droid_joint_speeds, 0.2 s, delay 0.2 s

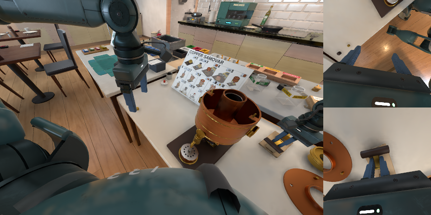R joints 87 53 -104 72 -80 77 -114, 517 -371 52, -8 9 -99, 76 65 0, 15. L joints 143 52 -121 125 123 -84 -18, 330 200 282, 0 0 -100, -99 -15 0, 90. Torso joints 315. Base. Head 22 45. Camera 105 30 506, 66 26 -70, 37 -93 0

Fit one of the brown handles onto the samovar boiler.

[0.30, 0.06, 0.12, 0.10, 0.06, 0.37, 0.25, 0.94, 0.00, 0.00, 0.00, 0.00, 0.00, 0.00, 0.00, 0.18, 0.000, 0.000, 0.000, 0.00, 0.00, 0.00]
